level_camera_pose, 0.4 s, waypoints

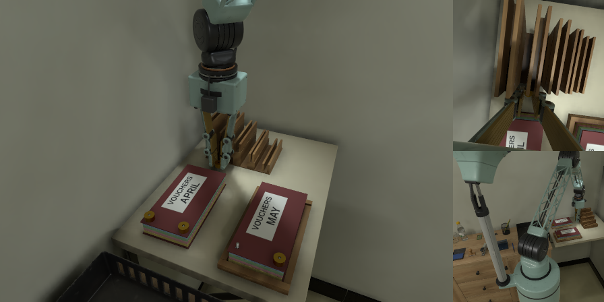R -17 480 665, 0 100 0, 92 0 -39, 21. Camera 510, 0 57 83, 100 -1 0
R496620416500600500592500461021

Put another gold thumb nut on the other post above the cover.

R496607412500600500599500485012
